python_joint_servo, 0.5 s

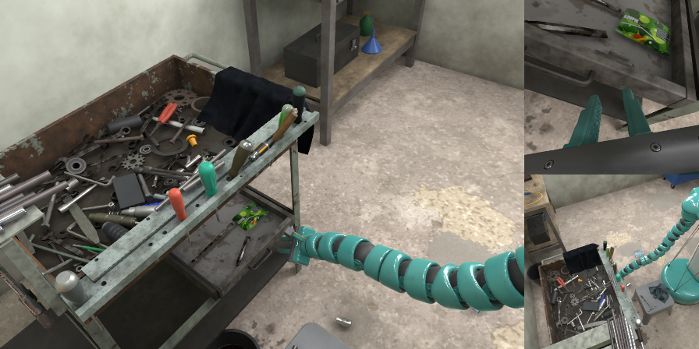R joints 20 10 -12 11 -17 -8 140, 813 -174 22, 79 0 -62, 35 -82 45, 28. Torso joints 365. Camera 261 434 1136, 51 -51 -69, -76 -65 -8
arm.servo_j([0.353, 0.178, -0.211, 0.188, -0.303, -0.146, 2.443])
arm.gripper.move(0.028)
torso.move(0.365)

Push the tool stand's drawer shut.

arm.servo_j([0.414, 0.060, -0.330, 0.350, -0.293, -0.255, 2.074])
arm.gripper.move(0.110)
